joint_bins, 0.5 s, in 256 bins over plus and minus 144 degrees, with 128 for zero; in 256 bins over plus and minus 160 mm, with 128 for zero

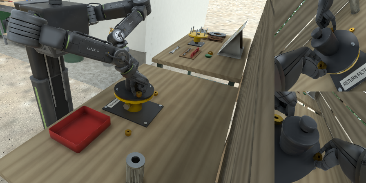R joints 106 31 -121 95 90 -32 19, 565 -54 138, -1 -2 -100, 67 74 -2, 11, tips 12 23 104, 13 57 105, 6 36 55, -8 34 49, -18 33 44. L joints 107 30 -118 127 52 -73 108, 450 60 137, -1 -1 -100, -100 -1 1, 11, tips 13 -23 104, 13 -56 105, 6 -37 55, -8 -34 49, -18 -33 45. Torso joints 757. Base. Camera 906 -682 572, -42 75 -51, 86 51 4

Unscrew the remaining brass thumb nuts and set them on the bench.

115 119 146 101 152 93 59 0 127 128 128 128 128 128 128 128 127 128 129 127 128 129 127 138 108 118 112 162 124 164 0 128 128 128 127 127 128 128 127 128 128 128 127 128 127 127 128 128 128 128
